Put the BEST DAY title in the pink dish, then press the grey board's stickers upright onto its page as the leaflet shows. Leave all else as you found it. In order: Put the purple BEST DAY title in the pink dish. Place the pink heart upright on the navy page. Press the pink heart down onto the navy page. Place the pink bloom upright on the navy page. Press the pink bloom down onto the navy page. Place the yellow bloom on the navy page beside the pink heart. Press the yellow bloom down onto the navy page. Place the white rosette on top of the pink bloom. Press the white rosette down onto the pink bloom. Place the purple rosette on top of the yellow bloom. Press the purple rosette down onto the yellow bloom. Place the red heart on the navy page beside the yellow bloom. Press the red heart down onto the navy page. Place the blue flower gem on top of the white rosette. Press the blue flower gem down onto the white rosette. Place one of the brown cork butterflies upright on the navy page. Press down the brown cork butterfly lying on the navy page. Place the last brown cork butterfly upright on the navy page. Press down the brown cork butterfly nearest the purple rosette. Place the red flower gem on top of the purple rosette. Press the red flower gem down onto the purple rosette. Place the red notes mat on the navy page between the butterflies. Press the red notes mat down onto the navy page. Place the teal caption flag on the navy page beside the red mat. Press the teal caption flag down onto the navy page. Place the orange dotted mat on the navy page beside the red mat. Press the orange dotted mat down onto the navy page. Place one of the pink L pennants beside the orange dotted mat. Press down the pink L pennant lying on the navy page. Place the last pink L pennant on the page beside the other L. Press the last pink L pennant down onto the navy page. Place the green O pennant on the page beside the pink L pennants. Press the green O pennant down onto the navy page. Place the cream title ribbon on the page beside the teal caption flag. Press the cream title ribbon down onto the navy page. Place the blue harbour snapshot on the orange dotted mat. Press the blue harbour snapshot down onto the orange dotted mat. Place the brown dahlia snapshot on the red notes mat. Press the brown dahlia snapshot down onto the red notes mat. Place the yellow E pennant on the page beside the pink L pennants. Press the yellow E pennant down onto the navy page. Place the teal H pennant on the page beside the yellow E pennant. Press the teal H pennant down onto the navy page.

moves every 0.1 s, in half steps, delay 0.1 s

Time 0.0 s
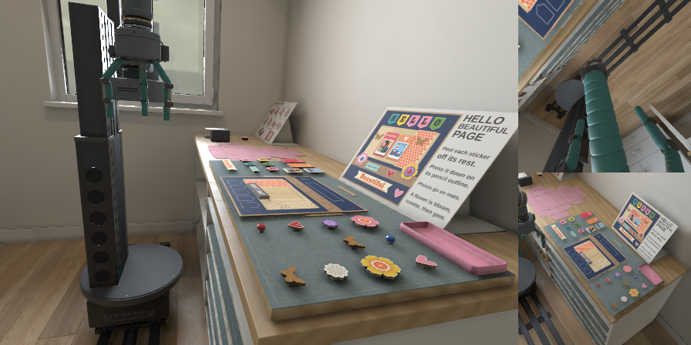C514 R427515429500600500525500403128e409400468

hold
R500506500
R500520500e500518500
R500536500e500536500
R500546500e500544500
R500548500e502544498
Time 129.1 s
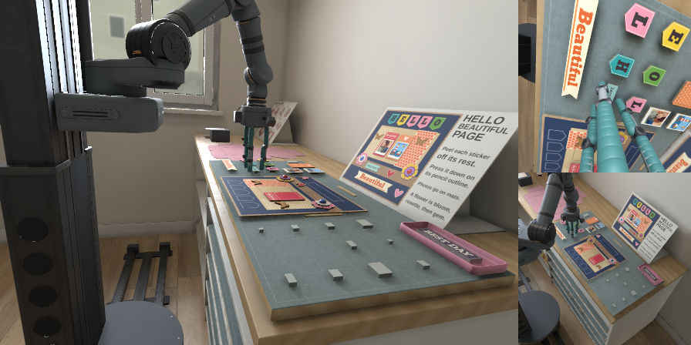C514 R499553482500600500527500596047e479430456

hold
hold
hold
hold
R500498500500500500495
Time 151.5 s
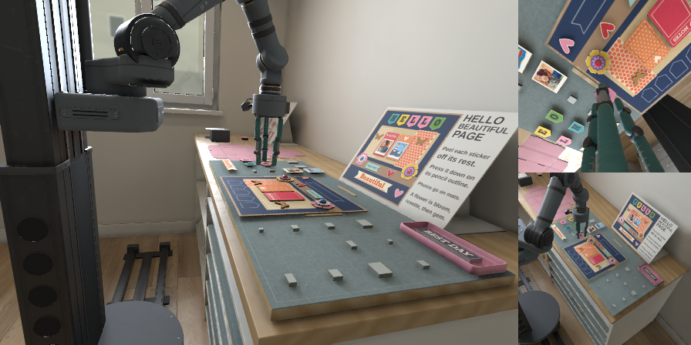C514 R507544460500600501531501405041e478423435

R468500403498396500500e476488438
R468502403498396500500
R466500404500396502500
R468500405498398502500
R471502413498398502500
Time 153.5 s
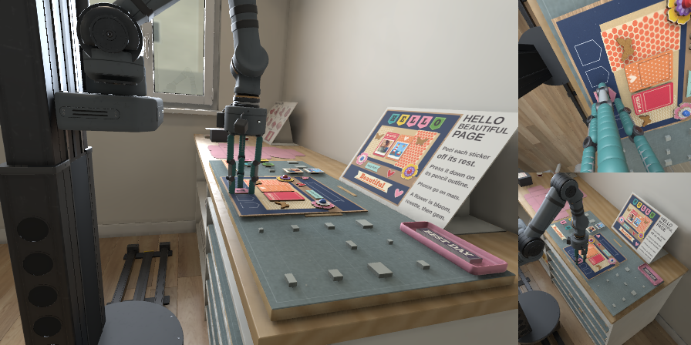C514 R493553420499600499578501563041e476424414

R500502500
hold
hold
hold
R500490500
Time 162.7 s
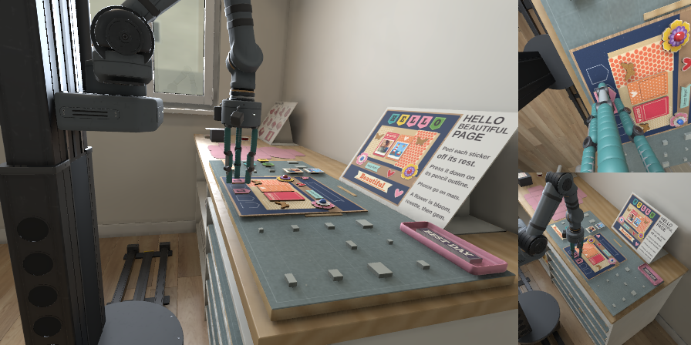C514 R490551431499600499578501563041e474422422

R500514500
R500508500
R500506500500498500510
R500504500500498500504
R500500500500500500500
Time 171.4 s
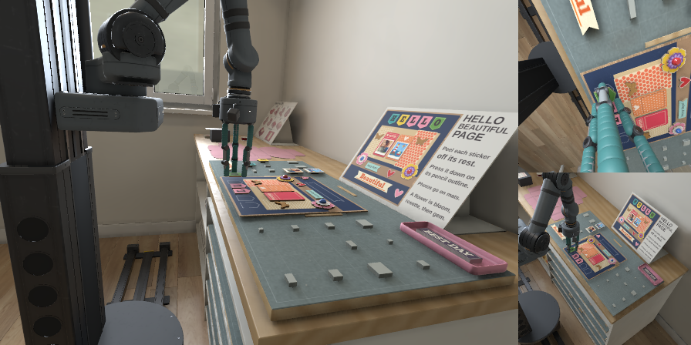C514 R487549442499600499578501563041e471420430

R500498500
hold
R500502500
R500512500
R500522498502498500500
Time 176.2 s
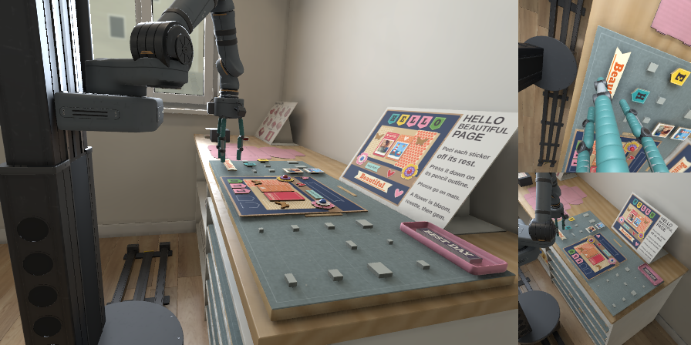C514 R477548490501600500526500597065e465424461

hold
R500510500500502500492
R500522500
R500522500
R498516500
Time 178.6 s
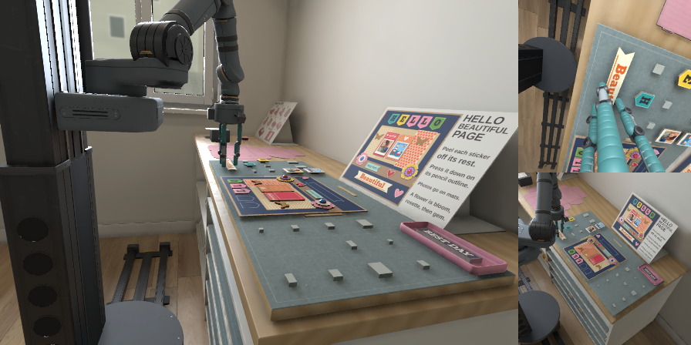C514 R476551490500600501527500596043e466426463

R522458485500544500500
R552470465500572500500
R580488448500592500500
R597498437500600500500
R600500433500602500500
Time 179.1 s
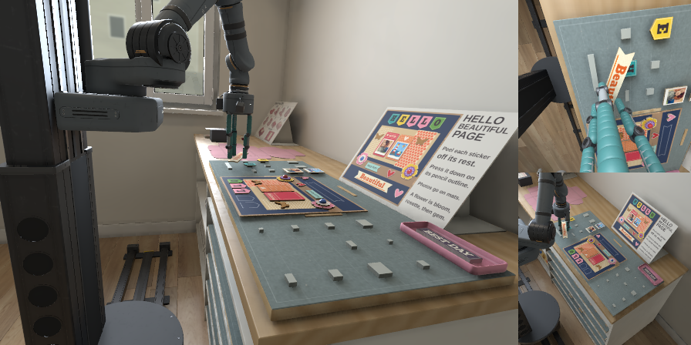C514 R487544483500600501571499570043e470422453

R600500433500602498500
R600500433498602498500e544518450
R600500433498602498500e549522458
R600500433498600498500e549520460
R601502435498600498500
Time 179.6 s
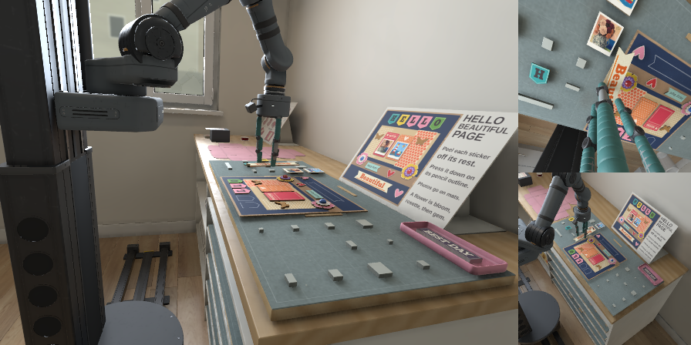C514 R517544462499600500595501470043e487428438

R600502433498602498500
R600500433500602496500
R597502437500600496500
R580508448498602498500
R560516462498598498500
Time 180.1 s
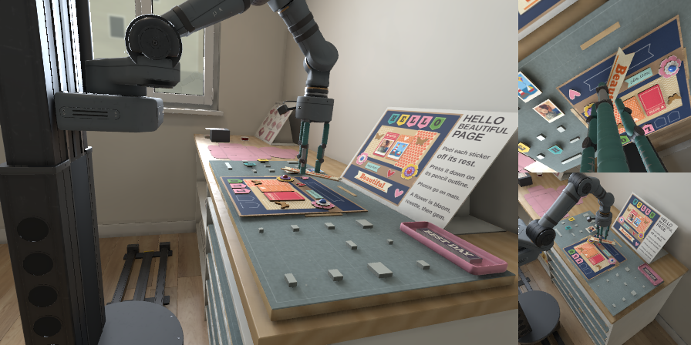C514 R544544443499600500528501404043e502436429

R536520479498580496500
R513522494500556496500
R502514502500528498500
hold
R500500502500502500500
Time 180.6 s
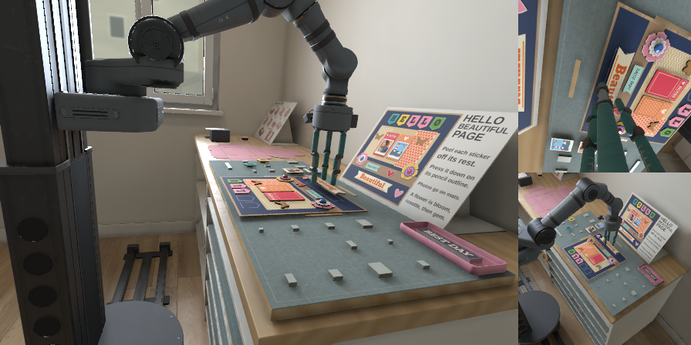C514 R550549439499600500474500403043e505440428

R500500500500500500500
R500502500
R500512500
R502522502498500500500
R502522502
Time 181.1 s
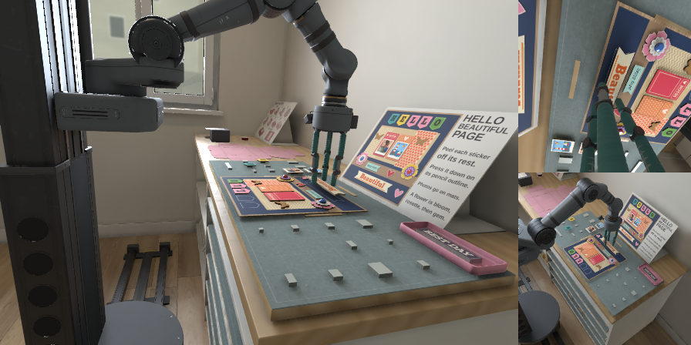C514 R550550439499600500474500404043e506440428

R502514500
R500508500
R500504500500500500510
R500502500500500500509
hold
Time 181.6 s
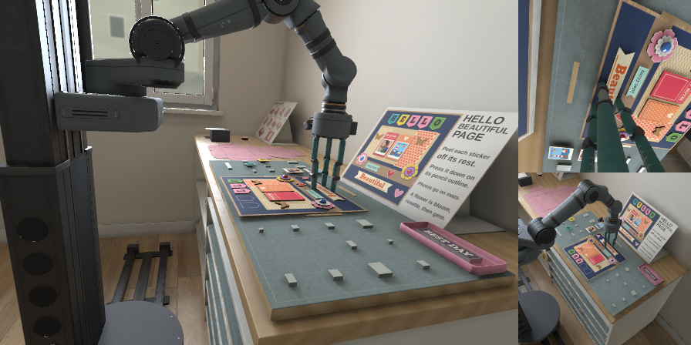C514 R551554439499600499474499404044e507443429

hold
hold
hold
R500492500
R498484500
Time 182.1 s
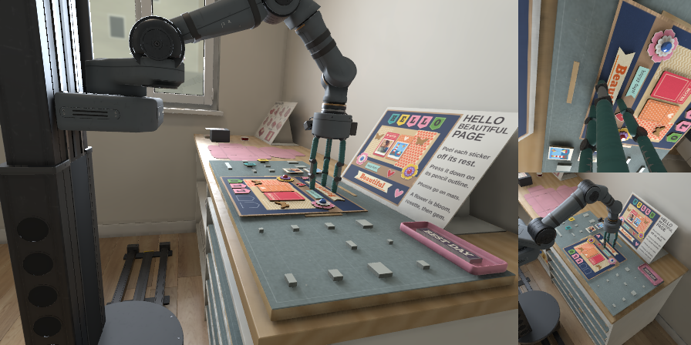C514 R551553439499600499474499404053e507442429

R494486499
R490496497500500500471
R488500498
R488500498
R488500498e489500493
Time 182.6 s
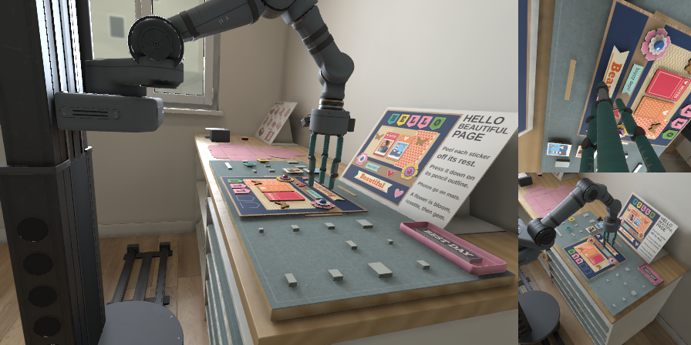C514 R548552439499600499474499404043e505440428

R488502498
R492506497
R498510498
R500512500
R500510500
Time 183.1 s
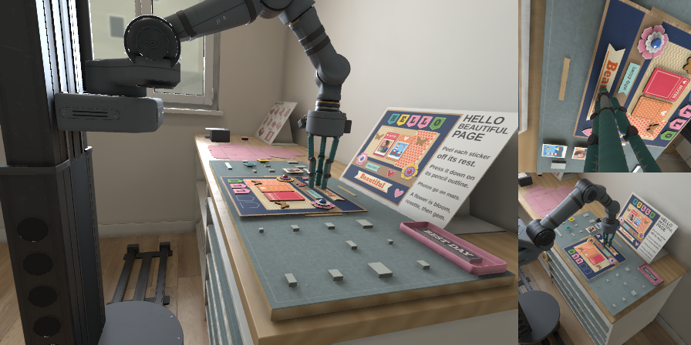C514 R546553438499600499474499404024e504441427

R500508500
hold
hold
R500494500
R500478502500502502500
R501460512500512500500
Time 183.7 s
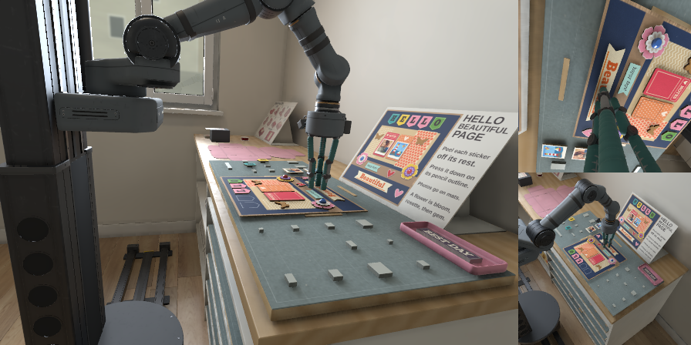C514 R546552438499600499473499404024e503440427

R503454526500524500540
R508466562500538500540
R514484597500550500540
R517498619500554500540
R518500625500554500540
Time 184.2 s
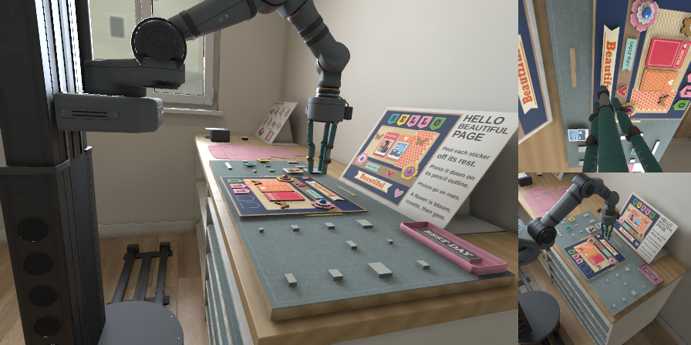C514 R549544455499600500443499418038e504438440

R516500625500554498540
R517502621500554498500
R515506605500554498500
R512512579500554498500
R506518546502544498500
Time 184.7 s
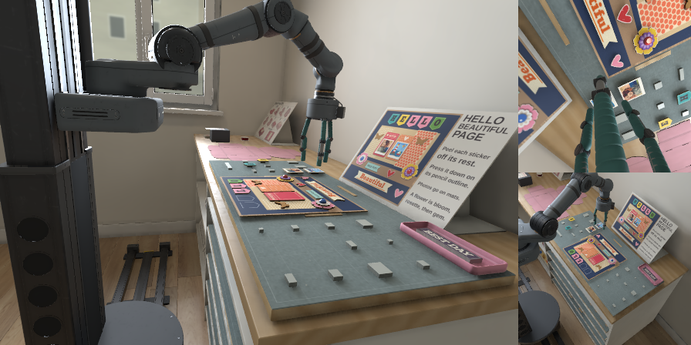C514 R553544484499600499412499452078e507446458

R502522518502530498500
R502516504502516498500
hold
hold
hold
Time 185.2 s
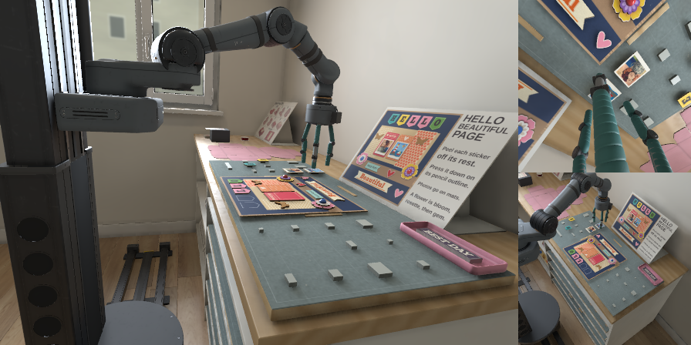C514 R554548490500600500403500476083e508450463

R498510500500498500492
R498520500e502516498
R498522500
R500516498
R500510500
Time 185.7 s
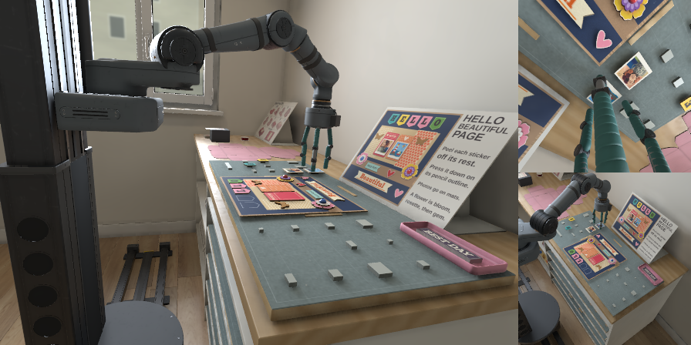C514 R554552490500600500403500475075e509453463

hold
R500502500
R500500500500500500482
R500500500
hold
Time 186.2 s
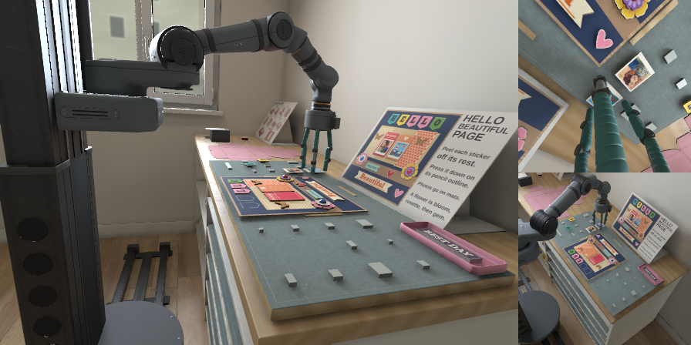C514 R553553490500600500403500475072e509453463

hold
hold
hold
R500500500500500500494
hold
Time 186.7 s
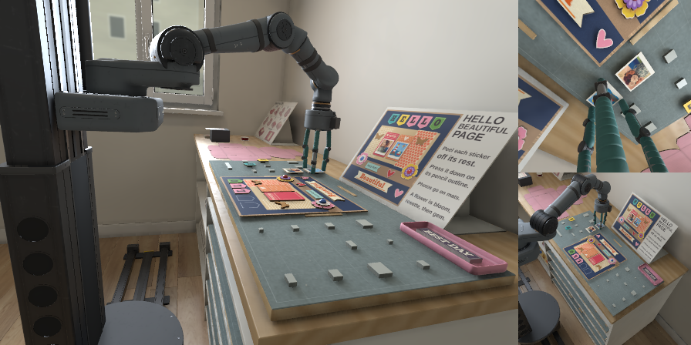C514 R554553490500600500403500475061e509453463

hold
hold
hold
R500488500
R500476498500496500500
R495466495500478500500
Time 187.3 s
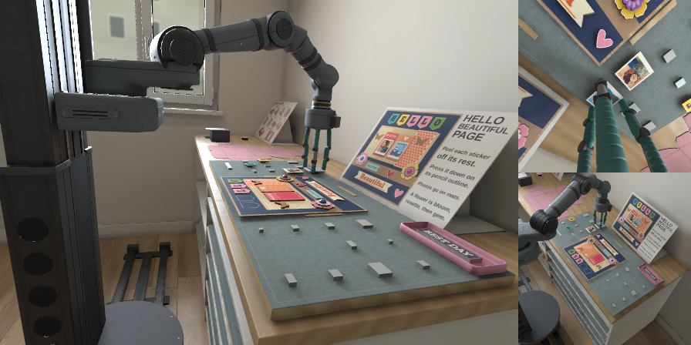C514 R554551490500600500403500474061e509452463

R492464487500454500500
R480470466500428500500
R467480444500408502500
R457490427500400502500
R451496417500398502500
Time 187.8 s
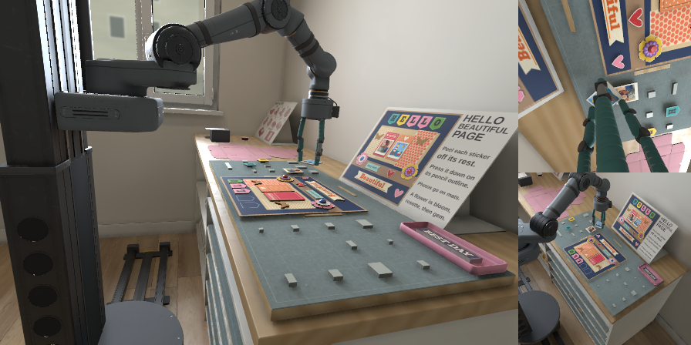C514 R548544481501600500437501423061e504443456

R449500416500398502500
R451500415498398502500
R451500415498398502500e470476439
R449500416499398504500
R449500416499398504500
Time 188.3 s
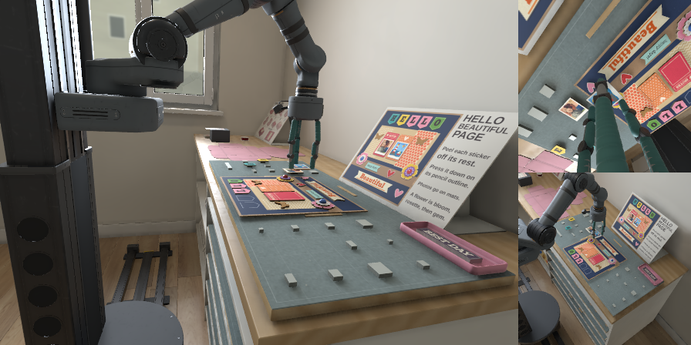C514 R534544458501600500529500404061e495432439

R451500417500398502500
R452500419500396502500
R454500425498396502500
R464506440498398502500
R477514459498402502500
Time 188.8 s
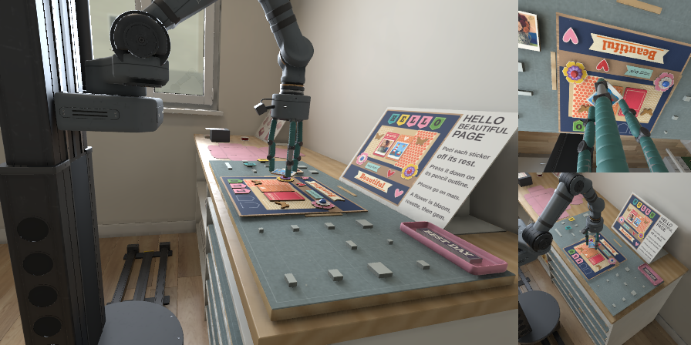C514 R520544435500600500598500480061e486425422

R489518479498418502500
R497516492498442500500
R498510498498470500500
R498504500500490500500
R500500500
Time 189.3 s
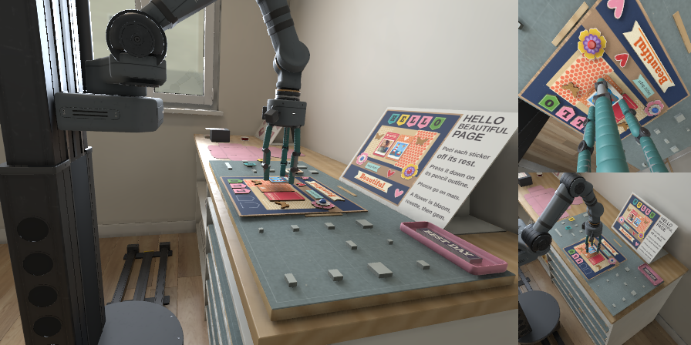C514 R518548432499600499597501526061e487426422

hold
R500502500
R500512500
R502522500
R502522500e502518498
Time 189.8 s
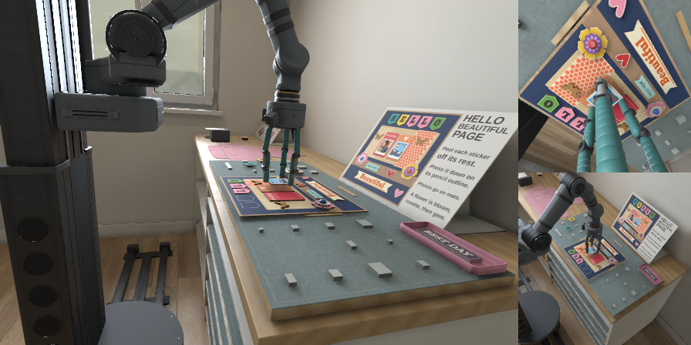C514 R519550432499600499597501526061e488428422

R500516500e500514498
R500508500e502508500
R502504500500500498510e502502502
R500502500500500498509
hold
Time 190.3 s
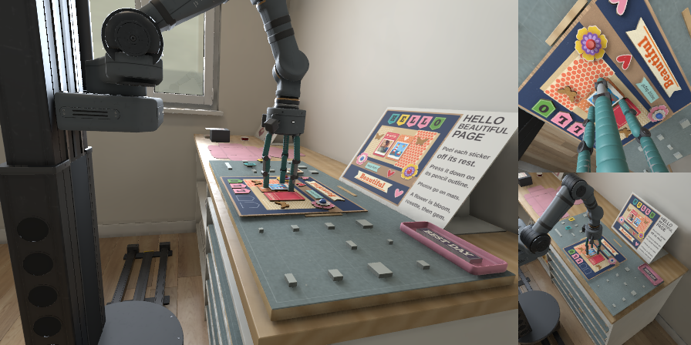C514 R519553432500600499597500526069e488430422

hold
hold
hold
R500492500
R500482500
R502486500
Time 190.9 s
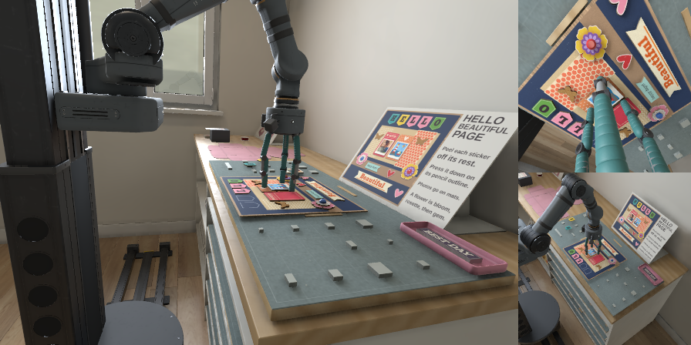C514 R519551432500600499597500526070e487429422

R502496500500500502460
R504500501500500502460
R504502501500500500460
R502500502500500500460
R502500502
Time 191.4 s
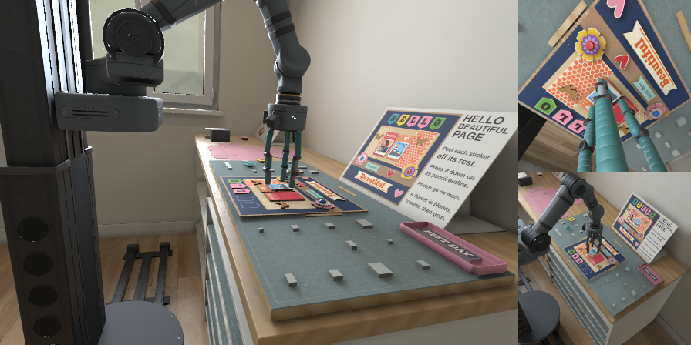C514 R519550432500600499597501526050e488429422

hold
hold
R500506500
R500512498
R500512500
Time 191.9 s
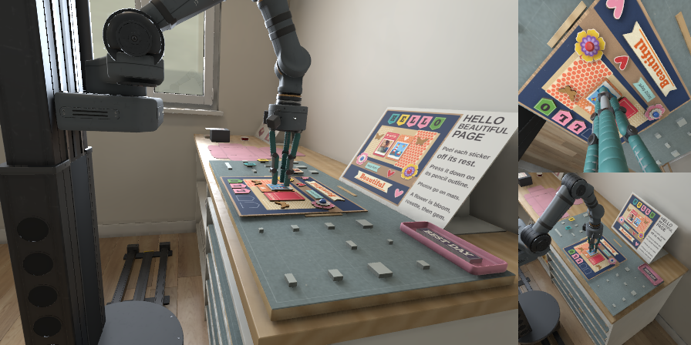C514 R520551433499600499597501526022e489430422

R500510500
hold
hold
R500492500500500500500
R500476504
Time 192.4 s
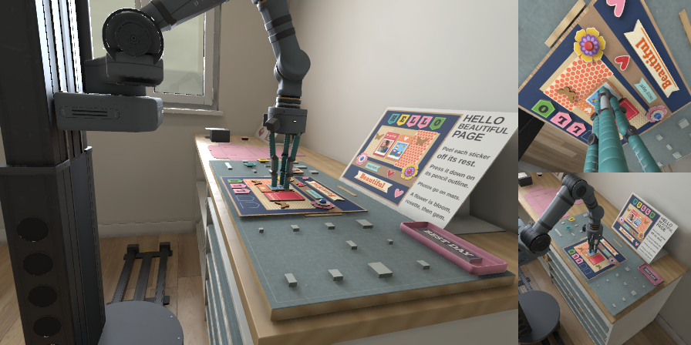C514 R520552432500600499597501526022e489429422

R504462516502494500500
R506458535502488500540
R517472574504482500540
R528492611506476499540
R530502627504472500540
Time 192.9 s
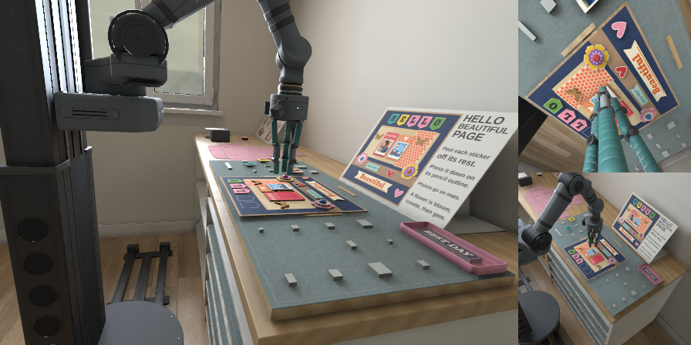C514 R522544444500600502593499536034e488427429

R530500629506472499540
R528500628506474499540
R528502626508474499536
R526504614508472499500
R522506594506474499500
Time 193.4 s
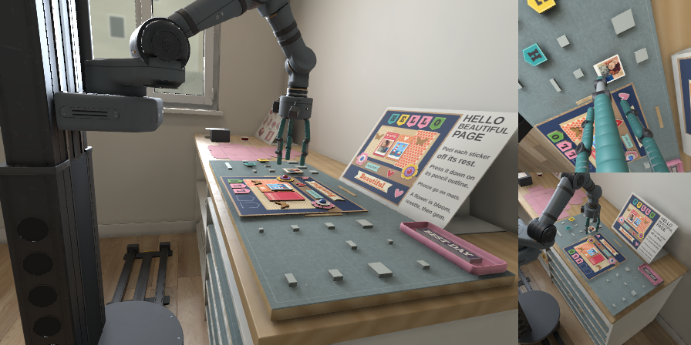C514 R531544479499600507581497559078e495434450

R513514557506480499500
R507522523506484499500
R504516503
hold
hold
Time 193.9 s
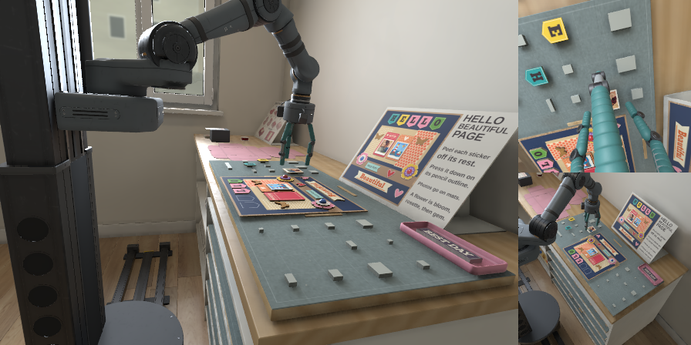C514 R534548490497599510571495570092e498439455

hold
hold
R500512500500500500492
R498522500
R498522502
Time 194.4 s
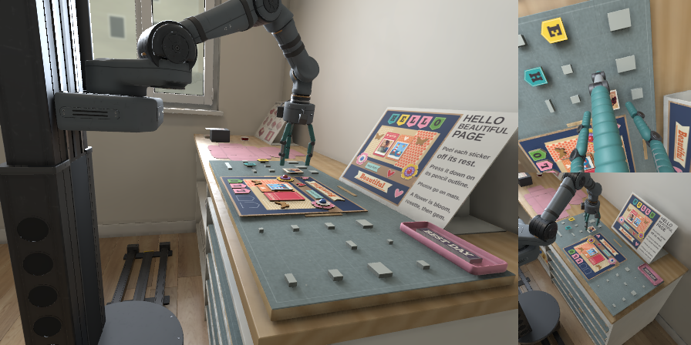C514 R533549490498599510571495570090e498440455

R498516500
R500510500
hold
R500502500
R500502500500500500483
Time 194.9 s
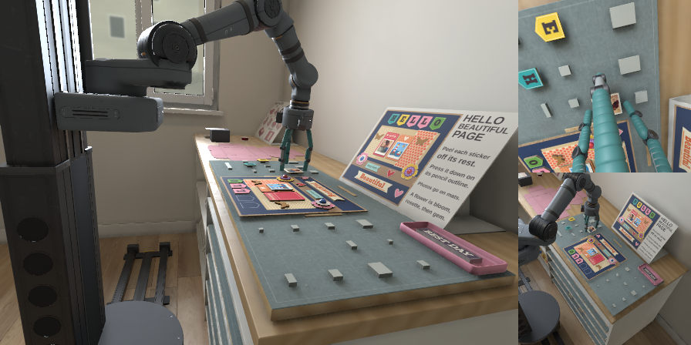C514 R533553490498599510571495570084e499442456

hold
hold
hold
hold
hold
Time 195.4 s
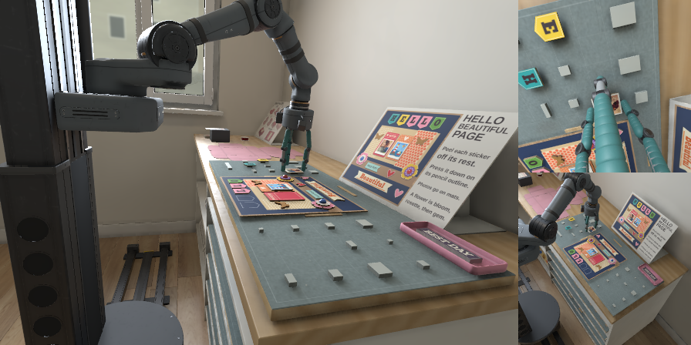C514 R533553490498599510571495570070e499442456

R500500500500500500495
hold
hold
hold
hold
R500488500e493496493
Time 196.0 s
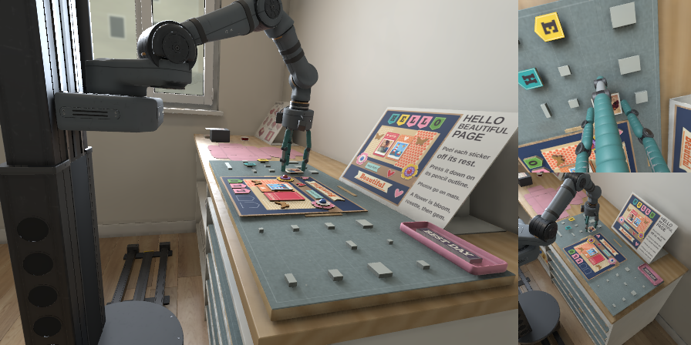C514 R533553490498599510571495570070e499442456

R500474498500504500500e488488487
R499464492500522500500
R500462480500544500500
R494474450500570500500
R492486418500592500500
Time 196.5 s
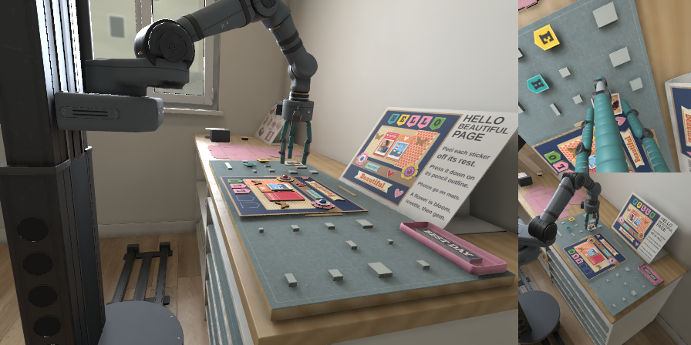C514 R533545487501599511586494551070e496437452

R489494399502600502500
R489498395500602502500
R489500395498602502500
R489500395498602502500
R489500393498602500500
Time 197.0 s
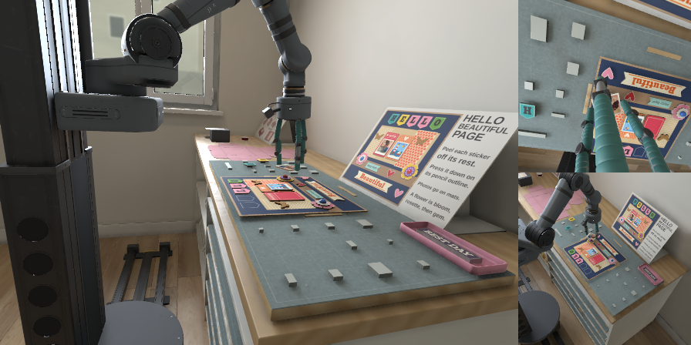C514 R530544459509599506591495459070e489428436

R489500393498602500500e481488448
R489500393498602500500e481494446
R487500393498602500500
R489500395500604500500
R489502399500604500500
